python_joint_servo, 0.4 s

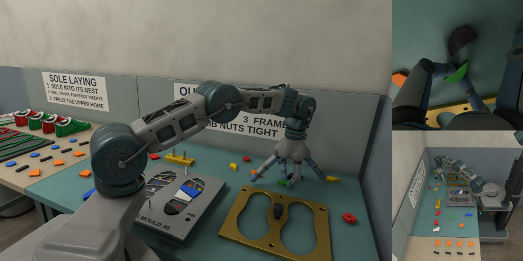R joints -18 57 62 43 0 75 111, 631 -285 18, 0 0 -100, -86 -50 0, 18, tips 0 -18 156, 121 0 141, 0 19 156, -119 0 142. Torso joints 515. Base. Camera -133 -315 450, 84 42 -34, 44 -90 0
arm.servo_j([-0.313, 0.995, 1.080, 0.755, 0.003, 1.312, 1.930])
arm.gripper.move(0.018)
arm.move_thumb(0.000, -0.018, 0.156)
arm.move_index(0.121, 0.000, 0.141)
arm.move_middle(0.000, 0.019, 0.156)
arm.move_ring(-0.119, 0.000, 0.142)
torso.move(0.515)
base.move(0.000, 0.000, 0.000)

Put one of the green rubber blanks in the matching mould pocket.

arm.servo_j([-0.365, 1.036, 0.965, 0.774, 0.009, 1.406, 1.794])
arm.gripper.move(0.003)
arm.move_thumb(0.000, -0.012, 0.154)
arm.move_index(0.110, 0.000, 0.149)
arm.move_middle(0.000, 0.010, 0.152)
arm.move_ring(-0.109, 0.000, 0.150)
torso.move(0.517)
